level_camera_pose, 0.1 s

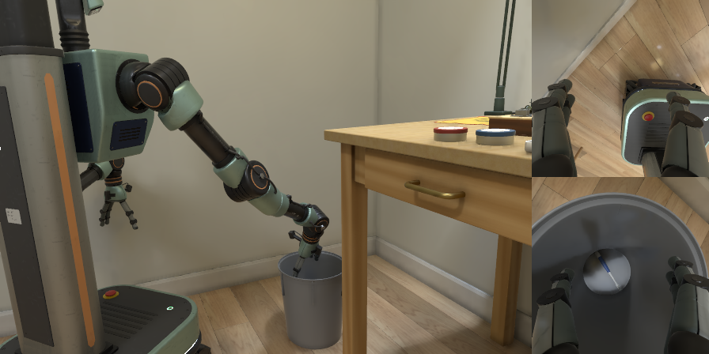R 104 607 1259, -14 91 40, 60 -25 76, 126, tips 0 -75 145, 12 73 146, -12 74 146. L -562 435 1337, 0 100 0, 91 0 -42, 126, tips 0 75 145, 12 -74 147, -12 -74 147. Camera 855, -1 21 98, 100 5 0
R526652565486591540560475576126t500500500i500500500m500500500 L360609584500600500591500458126t500500500i500500500m500500500

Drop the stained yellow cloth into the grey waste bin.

R526647565m500500501 L360604584
